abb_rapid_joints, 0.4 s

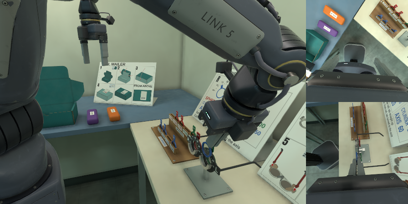R joints 72 20 29 88 6 67 -107, 383 -483 170, 27 42 -86, 84 -54 0, 2. L joints -47 27 -3 82 -13 86 47, 377 -27 327, 0 0 -100, 0 -100 0, 110. Torso joints 522. Base. Camera 25 -614 383, 71 63 -31, 66 -75 -1
T_ROB_R: MoveAbsJ [72.0,20.5,28.9,87.9,6.1,66.8,-107.4], vmax, fine, tool0;
T_ROB_R: g_MoveTo 2.0;
T_ROB_L: MoveAbsJ [-46.7,26.6,-2.5,82.3,-13.1,85.6,47.0], vmax, fine, tool0;
T_ROB_L: g_MoveTo 110.0;
Set_torso [522.3];
Set_base [0.0,0.0,0.0];

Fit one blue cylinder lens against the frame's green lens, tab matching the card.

T_ROB_R: MoveAbsJ [71.9,21.8,28.6,88.7,5.7,64.8,-107.9], vmax, fine, tool0;
T_ROB_R: g_MoveTo 0.0;
Set_base [-0.1,0.0,0.0];
